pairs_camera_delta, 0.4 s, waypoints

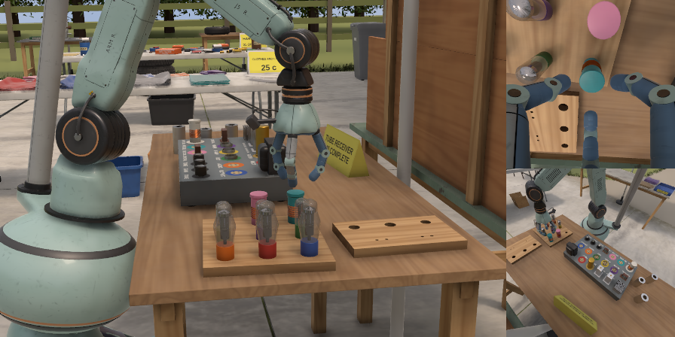R 87 14 1269, 1 96 26, 28 -26 93, 52, tips 0 -34 146, 29 17 146, -29 17 146. Base. Camera 459, -2 -97 -26

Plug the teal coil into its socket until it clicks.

position x=-1 y=+11 z=+4 rotation rx=-0.2 ry=-0.3 rz=+0.1 grip=-1 thumb thumb_x=+0 thumb_y=+2 thumb_z=+0 index index_x=-2 index_y=-1 index_z=+0 middle middle_x=+2 middle_y=-1 middle_z=+0 | base forward=+0 left=+0 turn_left=+0.0
